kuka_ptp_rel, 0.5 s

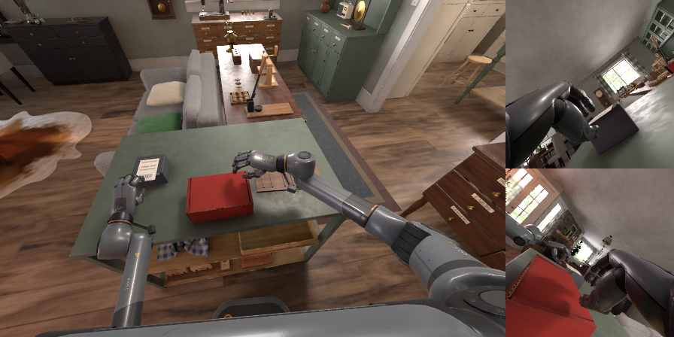R joints 27 39 -47 80 -38 42 77, 545 8 130, 16 68 -71, 15 70 70, 27, tips 17 25 123, 25 68 124, 6 69 124, -15 69 121. L joints -18 5 7 98 -20 12 28, 543 380 86, 82 8 -56, -56 -6 -83, 27, tips 17 -25 123, 26 -69 125, 6 -69 125, -15 -69 121. Torso joints 699. Base. Head -4 50. Camera 126 -6 649, 64 -4 -77, -7 -100 0

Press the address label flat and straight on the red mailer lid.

R: PTP_REL {A1 -0.11, A2 0.10, A3 0.06, A4 0.20, A5 -0.01, A6 -0.03, A7 0.00}
R: GRIP(27.6)
L: PTP_REL {A1 5.57, A2 0.50, A3 0.72, A4 -5.02, A5 0.83, A6 -0.52, A7 -1.11}
L: GRIP(27.2)
